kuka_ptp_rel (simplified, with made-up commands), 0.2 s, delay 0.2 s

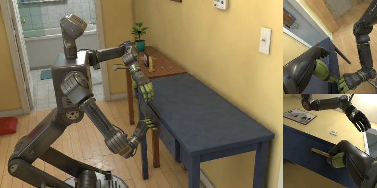R joints 37 28 -106 83 76 82 -36, 416 -9 50, 82 56 -10, 9 4 100, 0, tips 15 43 123, 21 49 125, 4 45 121, -12 43 119, -27 47 108. L joints 93 21 -85 120 68 -57 41, 357 -103 251, 5 -13 -99, -41 90 -14, 88, tips 15 5 124, 21 -98 125, 4 -99 125, -12 -99 122, -27 -97 106. Torso joints 292. Base. Camera 216 -1624 896, 9 92 -38, 99 -11 -5

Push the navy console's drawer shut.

R: PTP_REL {A1 0.42, A2 -0.63, A3 0.48, A4 -1.37, A5 0.21, A6 -0.54, A7 1.02}
R: GRIP(0.5)
R: SET_ring({ring_x -0.1, ring_y 1.1, ring_z 0.7})
